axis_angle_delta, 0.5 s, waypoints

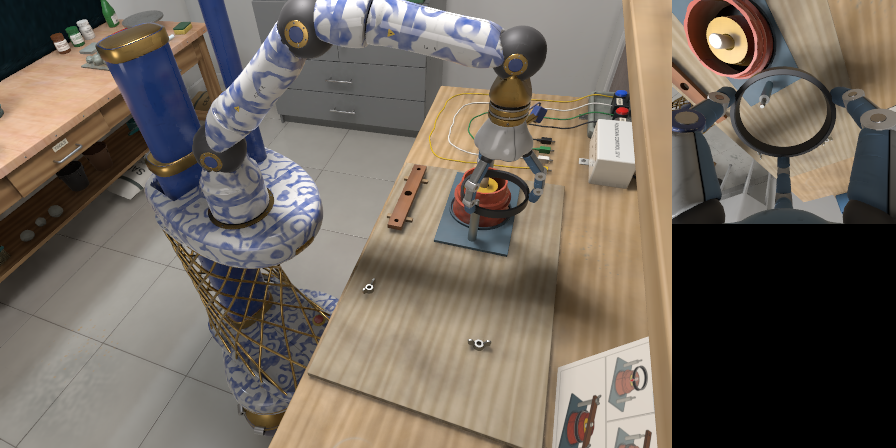R 565 244 1028, 1 0 -100, 77 -64 1, 113, tips 0 -66 147, 56 31 147, -56 32 147. Base. Camera 814 -357 1572, -54 46 -70, 73 68 -12

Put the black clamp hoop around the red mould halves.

position: -5.2 7.6 -0.6; rotation: 0.55 0.82 0.14 0.2; gripper: 9.8; thumb: 0.0 1.1 0.1; index: -1.8 -0.9 0.1; middle: 1.7 -1.1 0.1
